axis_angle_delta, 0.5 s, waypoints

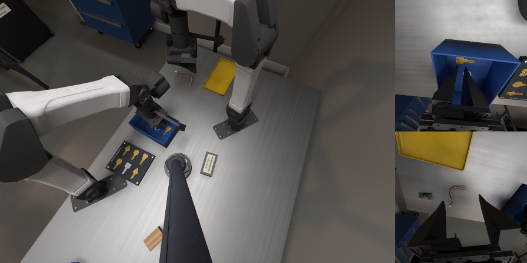R 324 -235 140, 0 -3 -100, -87 49 -2, 75. L 175 -20 37, 11 -4 -99, -42 90 -8, 15. Camera -110 -25 619, 32 -16 -93, -45 -89 0

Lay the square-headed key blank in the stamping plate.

right position: 0.0 0.0 0.0
left position: -0.9 0.6 2.6; rotation: 0.06 -0.03 -1.00 40.1
